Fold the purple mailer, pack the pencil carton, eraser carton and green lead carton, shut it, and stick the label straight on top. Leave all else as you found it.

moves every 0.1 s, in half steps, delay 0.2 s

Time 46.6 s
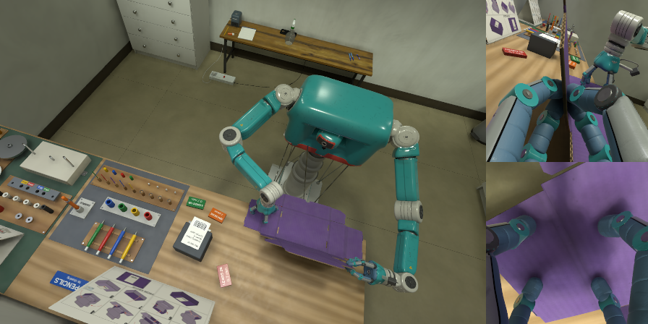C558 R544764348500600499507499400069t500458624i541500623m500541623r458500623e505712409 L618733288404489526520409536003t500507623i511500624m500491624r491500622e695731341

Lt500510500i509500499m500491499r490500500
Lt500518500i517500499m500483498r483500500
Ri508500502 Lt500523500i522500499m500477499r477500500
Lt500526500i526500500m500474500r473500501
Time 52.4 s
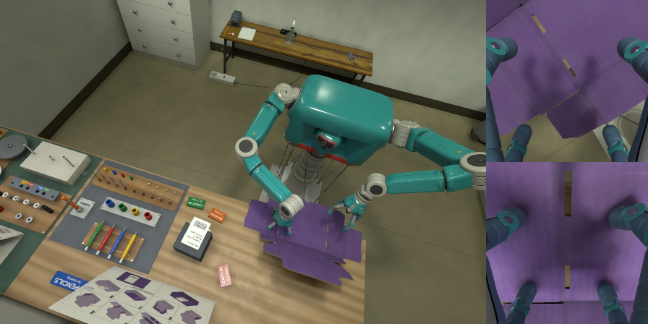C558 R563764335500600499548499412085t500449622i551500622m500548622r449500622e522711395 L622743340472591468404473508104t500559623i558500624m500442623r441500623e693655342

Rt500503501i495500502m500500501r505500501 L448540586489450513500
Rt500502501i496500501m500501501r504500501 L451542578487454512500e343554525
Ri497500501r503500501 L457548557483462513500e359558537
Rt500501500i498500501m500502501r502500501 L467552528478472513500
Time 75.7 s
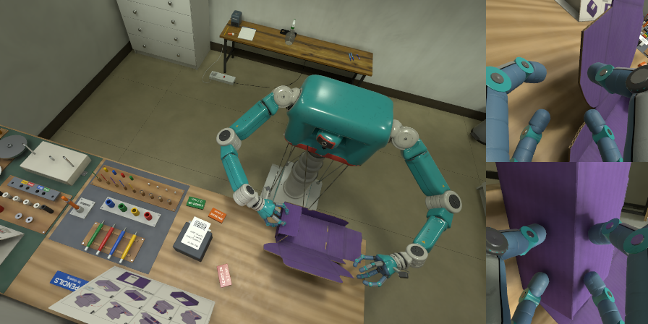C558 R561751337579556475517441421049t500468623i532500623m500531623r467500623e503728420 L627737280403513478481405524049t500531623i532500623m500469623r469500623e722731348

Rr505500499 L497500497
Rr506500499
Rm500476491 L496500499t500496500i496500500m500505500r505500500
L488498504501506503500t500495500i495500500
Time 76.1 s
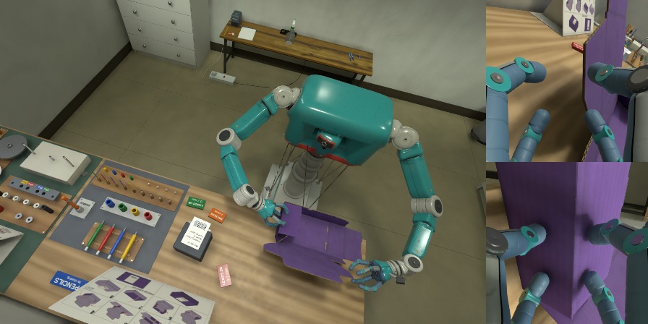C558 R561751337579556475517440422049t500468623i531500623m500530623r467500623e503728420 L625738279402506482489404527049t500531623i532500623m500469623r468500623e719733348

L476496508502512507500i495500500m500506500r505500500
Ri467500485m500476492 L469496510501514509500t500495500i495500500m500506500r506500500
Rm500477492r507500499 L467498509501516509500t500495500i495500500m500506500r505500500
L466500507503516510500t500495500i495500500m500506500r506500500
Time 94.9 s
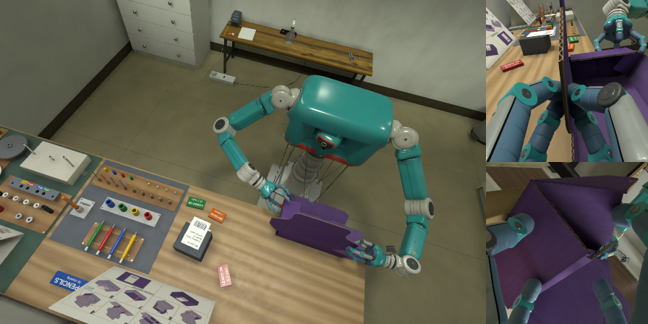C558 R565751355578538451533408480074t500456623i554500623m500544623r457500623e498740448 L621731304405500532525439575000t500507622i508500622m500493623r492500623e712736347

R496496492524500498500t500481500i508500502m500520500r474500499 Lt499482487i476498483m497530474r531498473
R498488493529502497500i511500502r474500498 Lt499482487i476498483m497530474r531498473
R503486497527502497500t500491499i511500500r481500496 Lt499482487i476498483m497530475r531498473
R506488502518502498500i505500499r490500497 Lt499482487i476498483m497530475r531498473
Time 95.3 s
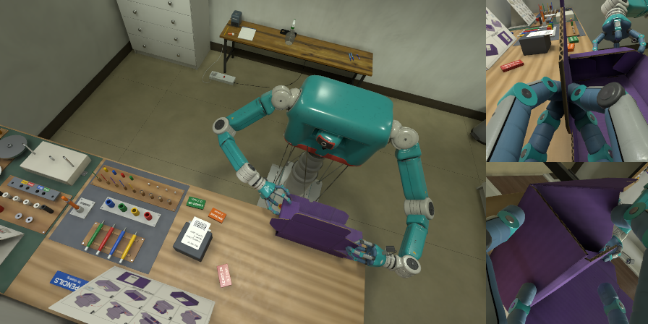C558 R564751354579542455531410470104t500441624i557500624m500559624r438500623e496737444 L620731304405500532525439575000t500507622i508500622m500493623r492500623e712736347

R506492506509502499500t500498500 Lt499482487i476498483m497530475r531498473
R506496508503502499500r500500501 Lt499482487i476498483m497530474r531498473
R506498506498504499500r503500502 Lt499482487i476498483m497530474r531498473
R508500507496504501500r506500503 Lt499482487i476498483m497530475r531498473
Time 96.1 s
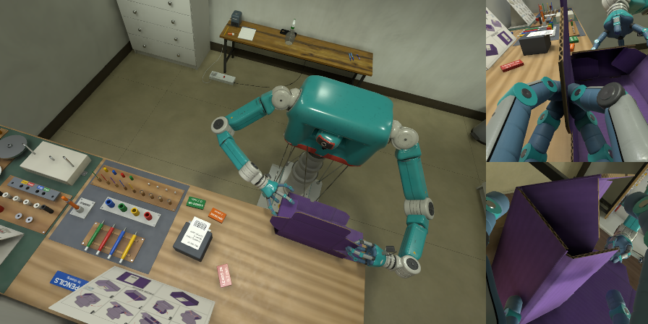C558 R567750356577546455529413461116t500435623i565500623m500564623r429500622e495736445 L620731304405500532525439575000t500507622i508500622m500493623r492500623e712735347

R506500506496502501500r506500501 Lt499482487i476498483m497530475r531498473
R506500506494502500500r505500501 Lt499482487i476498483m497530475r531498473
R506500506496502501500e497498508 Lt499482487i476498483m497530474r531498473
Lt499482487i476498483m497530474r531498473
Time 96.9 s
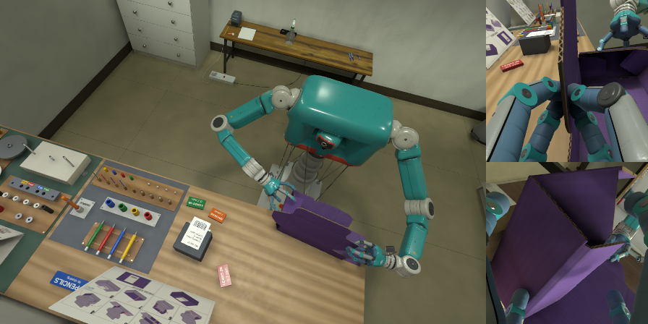C558 R569750357575544450528411464116t500435623i565500623m500564623r437500623e495736447 L620731304405500532525439575000t500507622i508500622m500493623r492500623e712735347

Lt499482488i476498484m497530475r531498473
R501496503 Lt499482487i476498483m497530474r531498472
R502494505r499500500 Lt499482487i476498483m497530474r531498472
Lt499482487i476498483m497530474r531498472
R503496503 Lt499482487i476498483m497530474r531498472
Lt499482487i476498483m497530474r531498472
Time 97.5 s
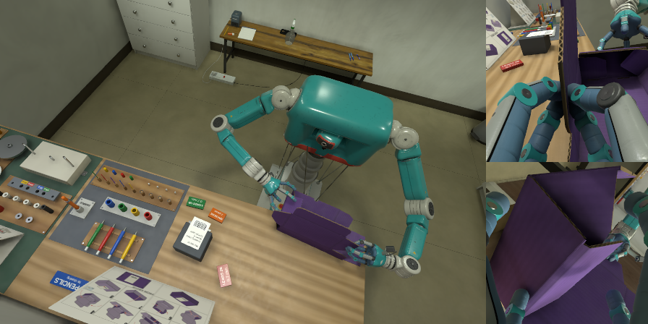C558 R569750358575544450528411464116t500435623i565500623m500564623r436500623e495736447 L620731304405500532525439575000t500506622i508500622m500493623r492500623e712735347

Lt499482487i476498483m497530474r531498472
Rt500499500i501500500m500501500r499500500 Lt499482487i476498483m497530474r531498472
R501498503498498499500t500492500i508500500m500508500r492500500 Lt499482487i476498483m497530474r531498472
R501498504496494499500m500508500r490500500 Lt499482487i476498483m497530474r531498472
R500500506492492497500r492500500 Lt499482487i476498483m497530474r531498472
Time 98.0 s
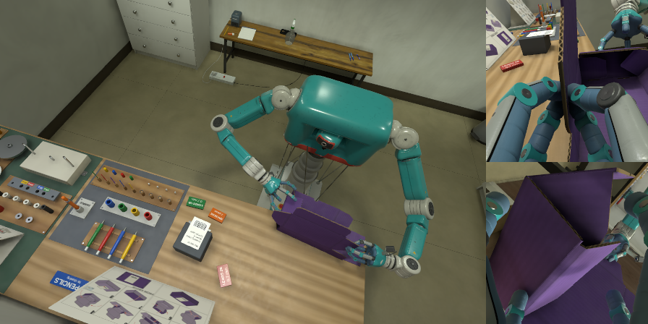C558 R569750358575544450528411464117t500434623i565500623m500565623r434500623e495736448 L620731304405500532525439575000t500506622i508500622m500493623r492500623e712735347

R499502508489492500500r496500500 Lt499482487i477498483m497530474r531498472
R500506511487494502500 Lt499482487i477498483m497530474r531498472
R501506509486496504500r502500501 Lt499482487i477498483m497530474r531498472
R502508507483496505500r503500501 Lt499482488i477498484m497530475r531498473
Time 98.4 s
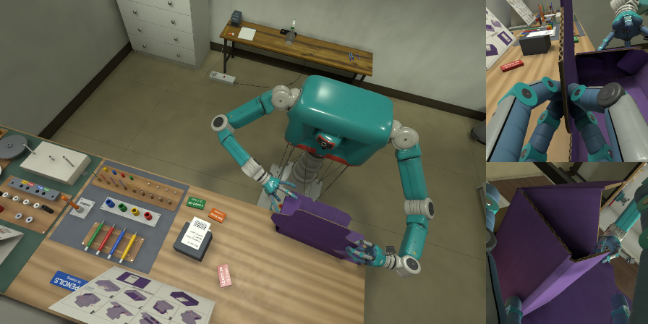C558 R569750360577540451530409472126t500427623i573500623m500573623r423500622e495738450 L620731304405500532525439575000t500507622i508500622m500493623r492500623e712735347

R501510503480498503500r504500501 Lt499482488i477498484m497530475r531498473
R502512501480500503500r503500500 Lt499482487i477498483m497530474r531498472
R504510499479504505500r501500498 Lt499482487i477498484m497530475r531498473
R506510500481506506500r500500497 Lt499482487i477498484m497530475r531498473
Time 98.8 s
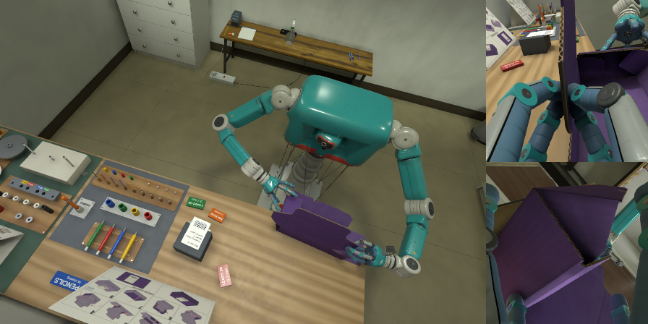C558 R569753360577536447532407484126t500427623i573500623m500573623r428500624e497742454 L620731304405500532525439575000t500507622i508500622m500493623r492500623e712735347

R507510498483510505500r500500496 Lt499482487i477498484m497530475r531498473
R508508496488514504500r499500496 Lt499482487i477498483m497530474r531498472
R510504495492514504500 Lt499482487i477498483m497530474r531498472
R508498496495510502500r498500499 Lt499482487i477498484m497530474r531498472
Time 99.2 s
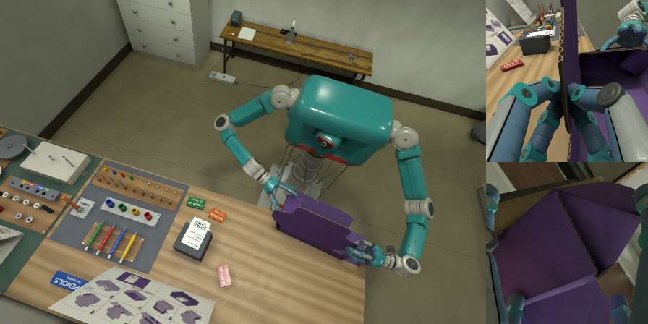C558 R570755360572531439536407494126t500427623i573500623m500573623r429500622e499745457 L620731304405500532525439575000t500506622i508500622m500493623r492500623e712735347

Re501502503 Lt499482487i477498484m497530474r531498472
Rr499500501 Lt499482487i477498484m497530474r531498472
Lt499482487i477498484m497530474r531498472
R502498501t500501500i499500500m500499500r502500502 Lt499482487i477498484m497530474r531498472
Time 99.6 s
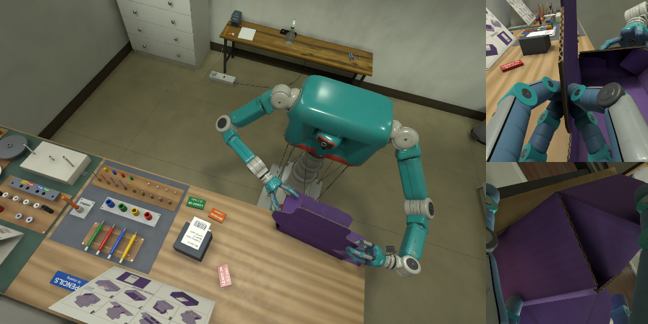C558 R571756359568531433537407495126t500427623i573500623m500573623r427500620e500746457 L620731304405500532525439575000t500506622i508500622m500493623r492500623e712735347

R500496500498500499500t500509500i491500500m500491500r516500502 Lt499482487i477498484m497530474r531498472
R500496500499502497500t500512500i488500500m500488500r517500502 Lt499482487i477498484m497530474r531498472
R500496500501504498500t500510499i490500499m500489499r515500501 Lt499482487i477498484m497530474r531498472
R501494498503502499500t500508499i504500499m500489499r514500500 Lt499482487i477498484m497530474r531498472
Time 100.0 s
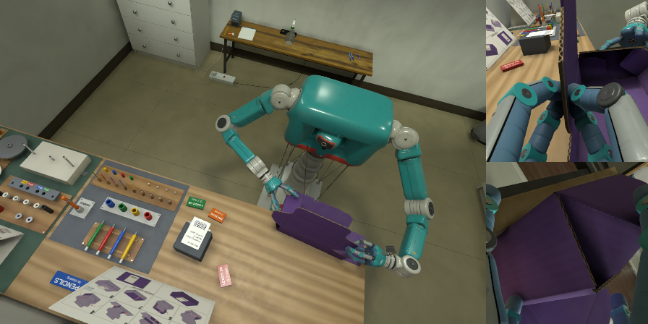C558 R571755359568530433536407495121t500433624i567500624m500567624r433500622e500746458 L620731304405500532525439575000t500506622i508500622m500493623r492500623e712735347

R501494498504502499500t500506500i507500500m500489500r514500501 Lt499482487i477498484m497530474r531498472
R501494498504502499500t500505500m500488500r514500501 Lt499482487i477498484m497530474r531498472
R501494498504502499500t500505500m500487500r513500501 Lt499482487i477498484m497530474r531498472
R501494498506502500500t500506500m500488500r512500500 Lt499482487i477498484m497530474r532498472
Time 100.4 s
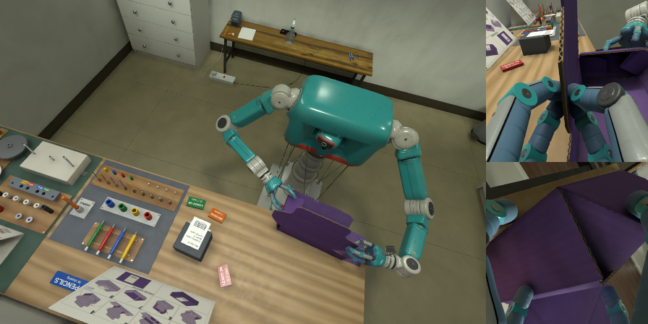C558 R571755358567531432535407492096t500443623i570500623m500553623r448500623e501747458 L620731304405500532525439575000t500506622i508500622m500493623r492500623e712735347

R501494498t500507500m500488500r512500500 Lt499482487i477498484m497530474r532498472
R501494498504500499500t500507500m500488500r512500500 Lt499482487i477498484m497530474r532498472
R499494497504498499500t500506500m500489500r512500500 Lt499482487i477498484m497530474r532498472
R499494496504498499500t500506500m500501500r505500500 Lt499482487i477498484m497530474r532498472
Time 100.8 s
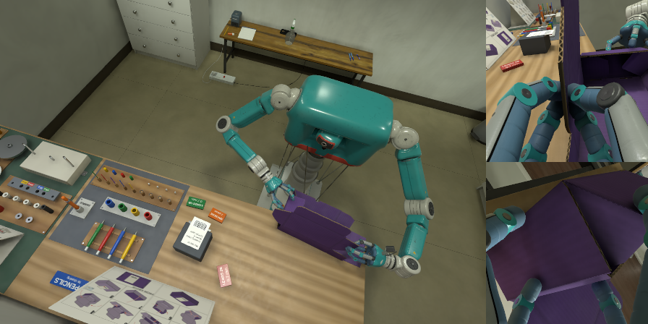C558 R571754358566533432535407489075t500451623i571500623m500539623r459500623e501747457 L620731304405500532525439575000t500506622i508500622m500493623r492500623e712735347

R499494496506498500500t500506500r506500500 Lt499482487i477498484m497530474r532498472
R499494497t500508500m500503500r506500500 Lt499482487i477498484m497530474r532498472
R497496497504498499500t500511500 Lt499482487i477498484m497530474r532498472
R497496497504498499500t500501500i496500502m500497500r503500499 Lt499482487i477498484m497530474r532498472
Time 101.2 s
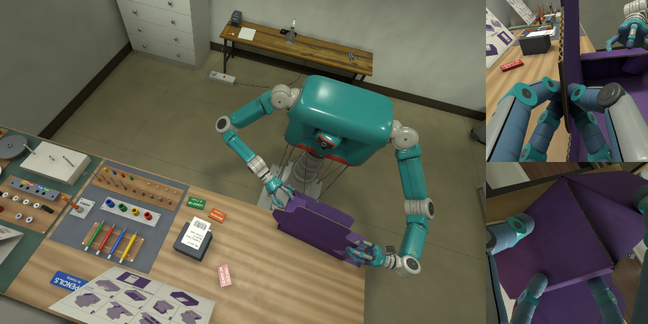C558 R570753357566535434535407486065t500459623i571500623m500537623r466500624e500745455 L620731304405500532525439575000t500506622i508500622m500493623r492500623e712735347

R499494497506500500500t500504498i486500504m500488497r511500496 Lt499482487i477498484m497530474r532498472
R499494496506500500500t500510496i471500505m500476493r522500491 Lt499482487i477498484m497530474r532498472
R498494495505498498500t500520493i458500502m500468486r530500485 Lt499482487i477498484m497530474r532498472
R498496495505498498500i463500500m500473488r524500488 Lt499482487i477498484m497530474r532498472
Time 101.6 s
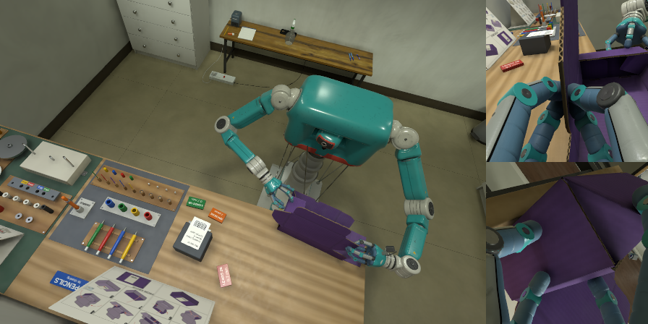C558 R570753357567538436535408482054t500465622i567500625m500533622r472500622e499744453 L620731304405500532525439575000t500506622i508500622m500493623r492500623e712735347

R498498495506500500500t500515495i468500493m500475488r519500491 Lt499482487i477498484m497530474r532498472
R497500497506500500500t500512497i473500489m500476489r513500497 Lt499482487i477498484m497530474r532498472
R496502494506500500500t500486507i489500495m500515506r468500514 Lt499482487i477498484m497530474r532498472
R494504494506500500500i489500496m500519506r458500516 Lt499482487i477498484m497530474r532498472
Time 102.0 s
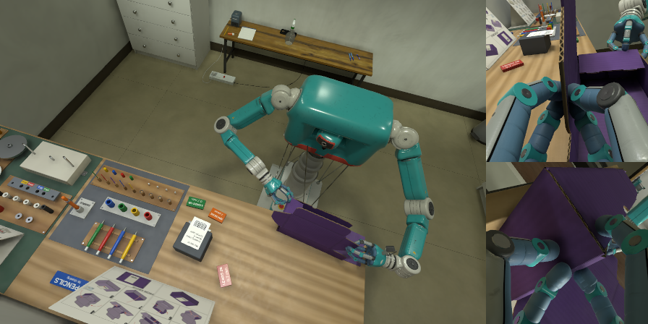C558 R569752356568539438534408480017t500486616i538500626m500517618r499500609e498743451 L620731304405500532525439575000t500507622i508500622m500493623r492500623e712735347

R496504492506500500500i491500497m500522505r453500512 Lt499482487i478498485m497530475r532498472
R498498493504500499500i493500498m500511502r466500504 Lt499482487i478498485m497530475r532498472
R500496494504500499500m500500499r480500500 Lt499482487i478498485m497530475r531498472
R500496494504502499500t500502499i497500499m500494498r502500498 Lt499482487i478498485m497530474r531498472
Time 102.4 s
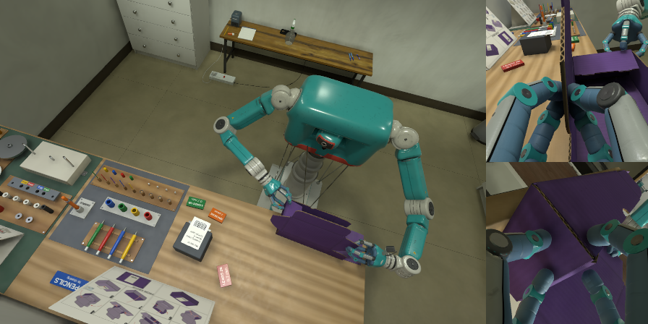C558 R568752355568541440534409476049t500471623i529500622m500534624r461500625e498742449 L621731304405500532525439575000t500507622i508500622m500493623r492500623e712735347

R500496494504502499500t500509497i488500497m500483495r525500495 Lt499482487i478498485m497530474r531498472
R500496494504500501500t500517493i478500491m500474489r538500489 Lt499482487i478498485m497530474r531498472
R499494496504500501500t500522490i471500486m500471485r538500485 Lt499482487i478498485m497530474r531498472
R501496496t500515494i480500491m500482491r520500493 Lt499482487i478498485m497531474r531498472
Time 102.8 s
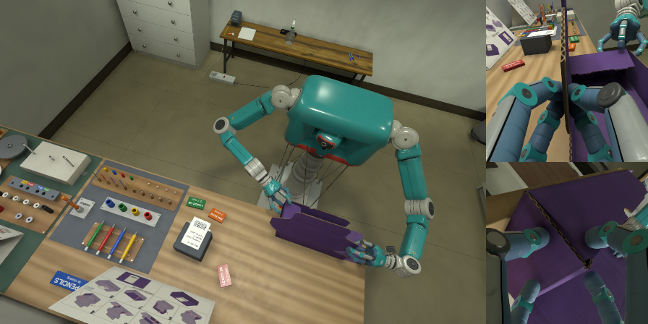C558 R567752354568544441534410472038t500473622i526500621m500525621r465500622e498741448 L621731303405500532525439576000t500507622i508500622m500493623r492500623e712735347

Rt500507498i489500496m500488496r503500501 Lt499482487i478498485m497531474r531498472
Rt500501502i495500499m500494499r489500508 Lt499482487i478498485m497531474r531498472
Rt500498502i499500500m500498500r485500508 Lt499482487i478498485m497531474r531498472
Rt500496502i501500500m500499500r486500506 Lt499482487i478497485m497531474r531498472
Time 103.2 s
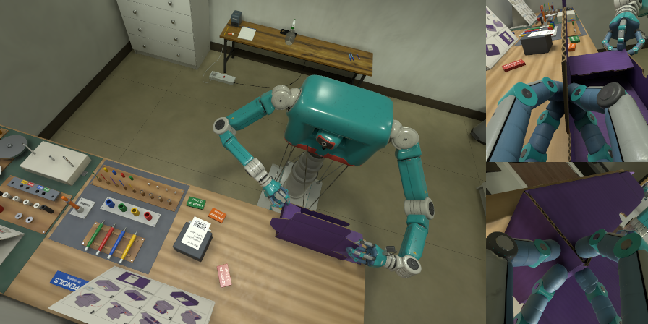C558 R567752353567545442535411471022t500483619i518500620m500519620r490500614e497740447 L621731303405500531525440576000t500507622i508500622m500493623r492500623e712735347

Rt500492503i506500502m500505501r487500505 Lt499482487i478497485m497531474r531498472
R504500495t500487503i510500502m500510502r488500504 Lt499482487i478497485m497531474r531498472
R504500495501502498500t500487503i510500503m500511503r491500503 Lt499482487i478497485m497531474r531498472
R502498494i509500502m500508502r493500502 Lt499482487i478497485m497531474r531498472
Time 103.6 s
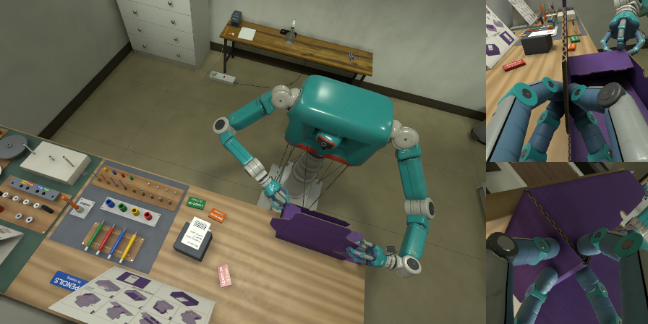C558 R567752353567545441534411471030t500479621i523500621m500522621r475500621e498740447 L621731303405500531525440576000t500507622i508500622m500493623r492500623e712735347

Rr494500502 Lt499482487i478497485m497531474r531498472
R501496496t500499500i503500500 Lt499482487i478497485m497531474r531498472
R502496494i501500500 Lt499482487i478497485m496531474r531498472
Lt499482487i478497485m496531474r531498472
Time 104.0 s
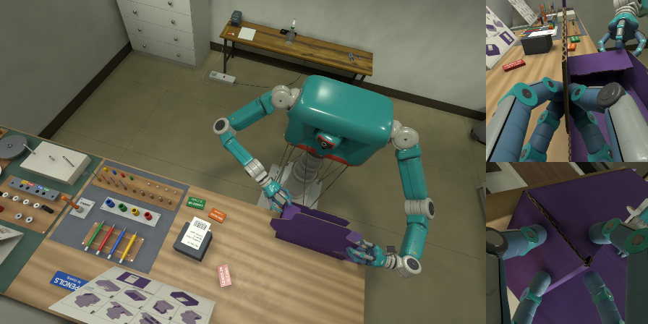C558 R567752352567545441533411470049t500468623i534500624m500531623r468500623e498740447 L621731303405500531525440576000t500507622i508500622m500493623r492500623e712735347

R501498496i498500500 Lt499482487i478497485m496531474r531498472
R502498494500502500500 Lt499482487i478497485m496531474r531498472
Ri497500500r499500500 Lt499482487i478497485m496531474r531498472
R501496496i496500500 Lt499482487i478497485m496531474r531498472
